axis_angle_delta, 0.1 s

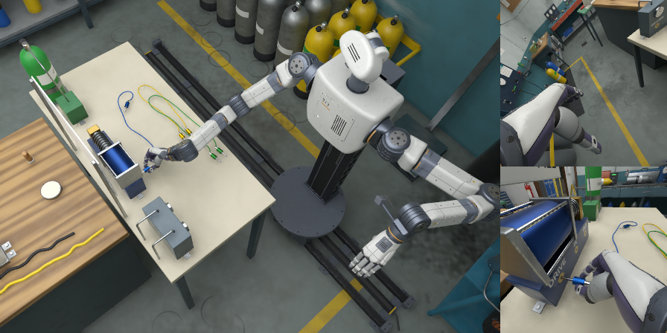R 710 -419 54, 64 -1 -76, -1 -100 0, 4, tips 16 34 124, 15 61 126, 7 45 62, -10 43 56, -22 42 51. L 400 419 318, 0 0 -100, -100 0 0, 96, tips 15 12 123, 21 -106 124, 4 -106 125, -13 -107 122, -28 -104 102. Base. Camera 967 386 1567, -35 -31 -88, -75 65 6

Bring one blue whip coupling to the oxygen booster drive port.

right position: 0.6 0.1 -0.1; gripper: 0.0; thumb: 0.1 1.3 -0.4; index: 0.2 -1.4 -0.4; middle: 0.0 0.0 0.0; ring: 0.0 0.0 0.0; little: 0.1 0.0 0.1
left position: 0.0 0.0 0.0
base: 0.0 0.0 0.0
